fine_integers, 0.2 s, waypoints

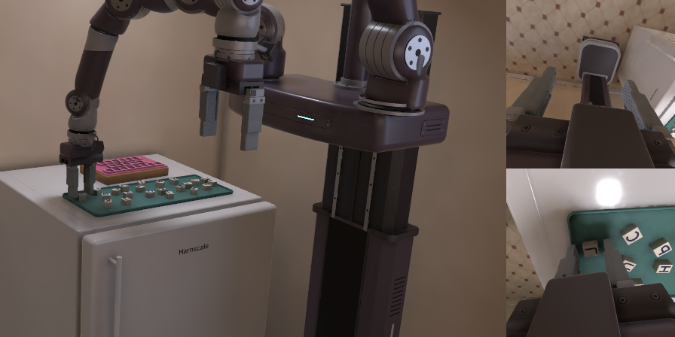R 301 -532 28, 0 0 -100, -99 -14 0, 36. L 392 134 321, 0 0 -100, 0 -100 0, 94. Base. Camera 1075 960 554, -65 -72 -26, -76 65 8
30114,-53194,2840,23719,-20552,30,3600,39181,13350,32060,-31404,2,33,9400,0,0,0

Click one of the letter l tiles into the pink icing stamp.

30085,-53199,2516,23714,-20543,79,3600,39160,13395,32061,-31415,0,18,9400,-3,1,1
